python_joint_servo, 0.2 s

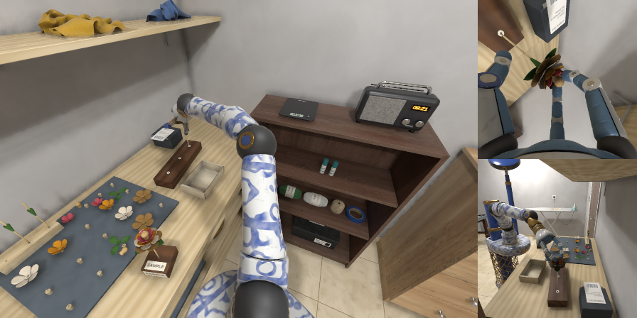R joints -135 -51 -121 66 -73 33 41, 804 -203 1082, 81 -19 -55, 53 -16 83, 61, tips 0 -82 146, 14 8 150, -15 8 149. Torso joints 470. Base. Camera 6 98 1504, 60 -48 -65, -62 -78 0
arm.servo_j([-2.358, -0.885, -2.117, 1.150, -1.275, 0.576, 0.711])
arm.gripper.move(0.061)
arm.move_thumb(0.000, -0.082, 0.146)
arm.move_index(0.014, 0.008, 0.150)
arm.move_middle(-0.015, 0.008, 0.149)
torso.move(0.470)
base.move(0.000, 0.000, 0.000)

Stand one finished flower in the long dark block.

arm.servo_j([-2.363, -0.920, -2.100, 1.100, -1.255, 0.591, 0.662])
arm.gripper.move(0.057)
arm.move_thumb(0.000, -0.083, 0.145)
arm.move_index(0.011, 0.008, 0.149)
arm.move_middle(-0.012, 0.008, 0.148)
